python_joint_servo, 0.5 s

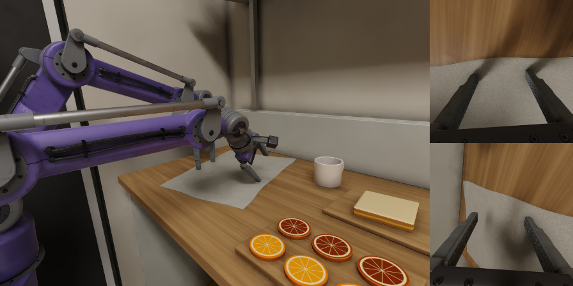R joints -46 61 86 11 41 -114, 542 494 46, 34 64 -69, -32 -61 -72, 79. L joints 51 31 106 6 85 -79, 341 627 14, 0 0 -100, 47 88 0, 80. Torso joints 283. Camera 505 -206 310, -14 96 -25, 99 13 -7
right.servo_j([-0.811, 1.070, 1.507, 0.191, 0.710, -1.986])
right.gripper.move(0.079)
left.servo_j([0.887, 0.543, 1.845, 0.113, 1.483, -1.379])
left.gripper.move(0.080)
torso.move(0.283)

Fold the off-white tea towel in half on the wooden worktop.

right.servo_j([-0.824, 1.059, 1.503, 0.113, 0.757, -1.893])
right.gripper.move(0.080)
left.servo_j([0.886, 0.530, 1.861, 0.104, 1.484, -1.412])
